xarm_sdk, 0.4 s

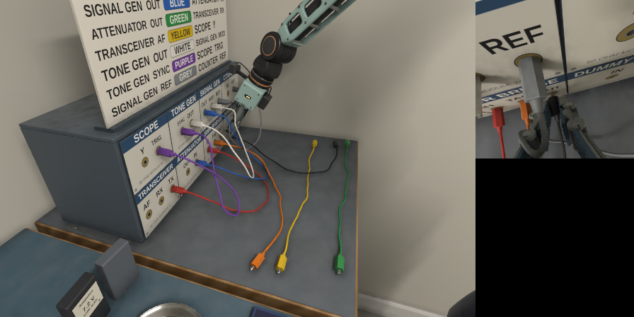R 737 -110 71, 47 14 -87, 30 -95 1, 14. Camera 235 477 440, 54 -67 -51, -79 -62 -3
arm.set_servo_cartesian([736.8, -110.4, 70.5, 179.6, -29.5, 17.5])
arm.set_gripper_position(88)

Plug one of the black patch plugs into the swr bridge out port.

arm.set_servo_cartesian([757.5, -104.4, 72.6, 179.5, -31.6, 17.5])
arm.set_gripper_position(0)
